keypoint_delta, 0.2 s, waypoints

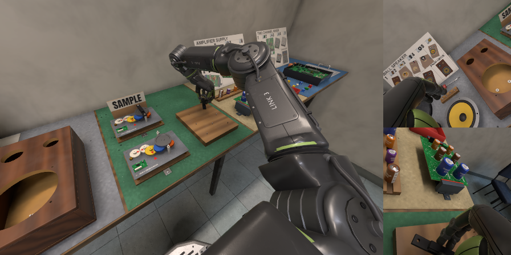R 60 353 582, 0 100 0, 100 0 -9, 8, tips 15 35 124, 24 56 126, 6 59 125, -10 42 56, -22 41 51. L -414 79 -79, 0 100 0, 55 0 -84, 96, tips 15 12 123, 21 -106 124, 4 -106 125, -13 -107 122, -28 -104 102. Base. Head -33 42. Camera 432, 0 67 74, 100 0 0

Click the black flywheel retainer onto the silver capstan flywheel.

R482487476509500497493500501t501510497i499494498m500496499r500501499l501500500 L500500500 B500500500 E501500
